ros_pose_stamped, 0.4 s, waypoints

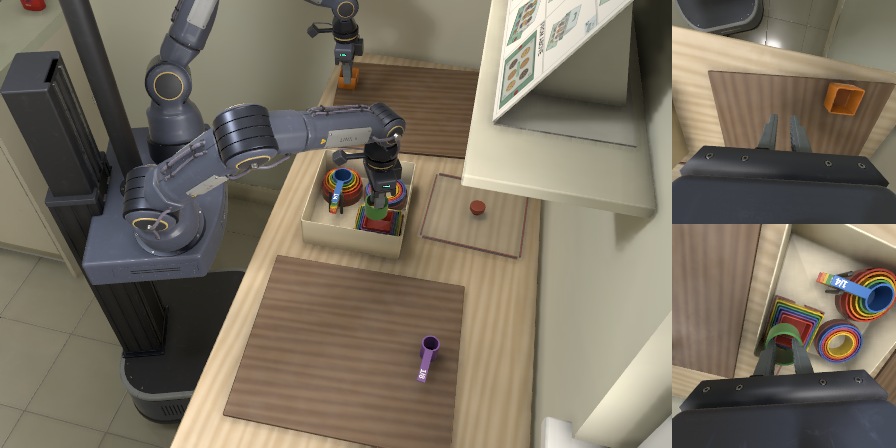R 534 -170 139, 0 -1 -100, -9 100 -1, 23. L 524 323 124, 6 -2 -100, 25 97 0, 17. Base. Camera 350 -1082 1143, 6 65 -76, 100 -10 0
right_pose: {position: {x: 0.5344, y: -0.1700, z: 0.1389}, orientation: {x: 0.047, y: -0.999, z: 0.003, w: 0.002}}
right_gripper: {position: 0.0227}
left_pose: {position: {x: 0.5241, y: 0.3234, z: 0.1237}, orientation: {x: 0.126, y: 0.992, z: -0.004, w: 0.031}}
left_gripper: {position: 0.0174}
base: {forward: 0.0000, left: 0.0000, turn_left: 0.000}

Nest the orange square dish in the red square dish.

right_pose: {position: {x: 0.5785, y: -0.0479, z: 0.1349}, orientation: {x: 0.095, y: -0.995, z: 0.003, w: -0.002}}
right_gripper: {position: 0.0255}
left_pose: {position: {x: 0.5403, y: 0.4370, z: 0.1012}, orientation: {x: 0.119, y: 0.993, z: 0.000, w: 0.001}}
